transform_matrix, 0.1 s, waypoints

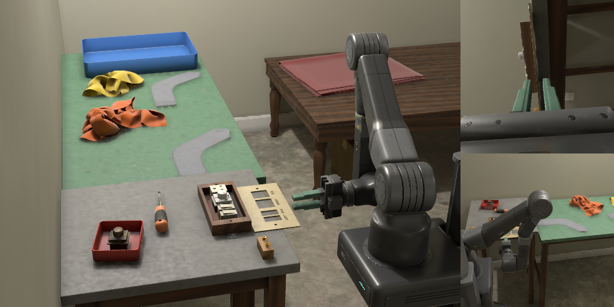R 252 -222 3, 100 0 -4, -4 0 -100, 18. Base. Camera 758 1290 960, -19 -87 -45, -98 22 -1
matrix: -0.002 -0.037 0.999 0.252 -1.000 0.001 -0.002 -0.222 -0.001 -0.999 -0.037 0.003; gripper: 0.018
base: 0.000 0.000 0.000

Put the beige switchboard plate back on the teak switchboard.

matrix: -0.003 -0.041 0.999 0.260 -1.000 0.001 -0.003 -0.222 -0.001 -0.999 -0.041 0.003
